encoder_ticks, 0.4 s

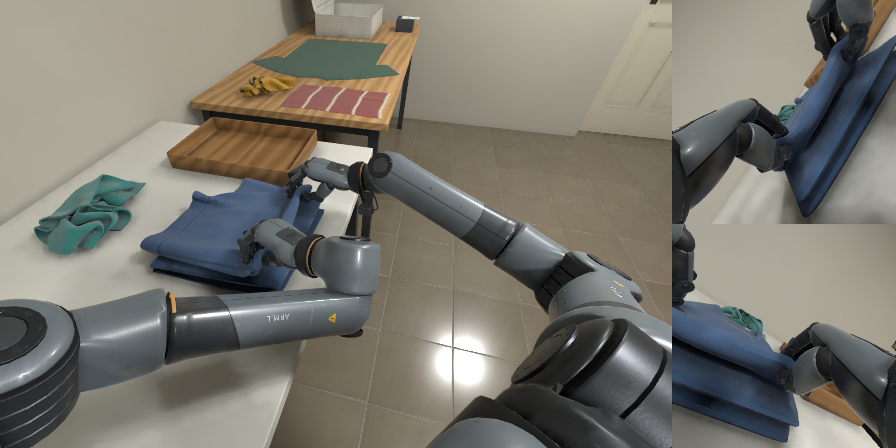R joints 11 59 -7 99 103 -32 -39, 649 -318 868, 47 40 -79, 67 41 61, 3, tips 17 43 121, 25 63 125, 6 63 125, -14 59 122. L joints 88 -4 -98 79 30 -110 110, 532 -170 865, 45 37 -81, -84 -13 -52, 2, tips 17 -43 121, 25 -60 125, 6 -62 124, -13 -56 121. Torso joints 556. Base. Head -35 42. Camera 119 -48 1318, 61 -43 -67, -57 -82 0
2173,2724,1969,3171,3220,1686,1604,3,17,43,121,25,63,125,6,63,125,-14,59,122,3049,2008,936,2945,2390,794,3305,2,17,-43,121,25,-60,125,6,-62,124,-13,-56,121,556,0,0,2048,1650,2527

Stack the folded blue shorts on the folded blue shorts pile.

2140,2728,1989,3190,3228,1686,1593,0,21,68,108,23,43,117,6,53,120,-14,57,121,3042,2003,938,2960,2390,788,3305,0,21,-69,107,23,-40,116,6,-52,120,-13,-55,121,556,0,0,2048,1652,2527
